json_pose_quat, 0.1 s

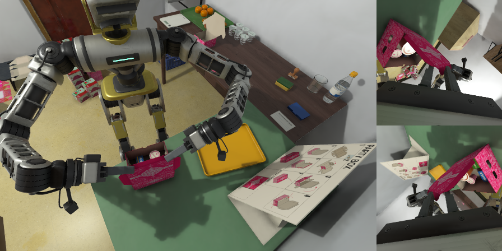R 503 -70 1043, 3 87 -50, -47 -43 -77, 27. L 501 63 1043, 5 -86 -51, 47 -43 77, 27. Base. Camera 735 -5 1570, -51 25 -82, 34 94 7
{"right": {"position": [0.503, -0.070, 1.043], "rotation": [0.488, -0.839, 0.214, 0.108], "gripper": 0.027}, "left": {"position": [0.501, 0.063, 1.043], "rotation": [0.487, 0.838, 0.223, -0.102], "gripper": 0.027}, "base": [0.000, 0.000, 0.000]}

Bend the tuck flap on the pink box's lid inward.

{"right": {"position": [0.500, -0.069, 1.040], "rotation": [0.494, -0.854, 0.148, 0.069]}, "left": {"position": [0.498, 0.062, 1.040], "rotation": [0.496, 0.852, 0.156, -0.064]}}
